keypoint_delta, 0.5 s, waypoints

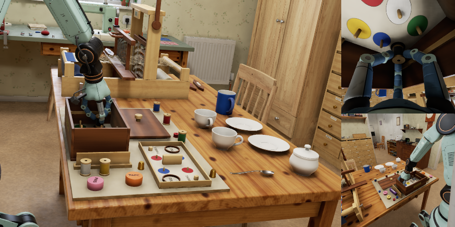R -192 467 1289, 14 95 29, -40 -21 89, 24, tips 0 -20 146, 18 11 146, -17 10 146. Base. Camera 524, 4 31 95, 99 -12 0

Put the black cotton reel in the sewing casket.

R494501498516499492508496512t500494500i504502500m495503500 B500500500
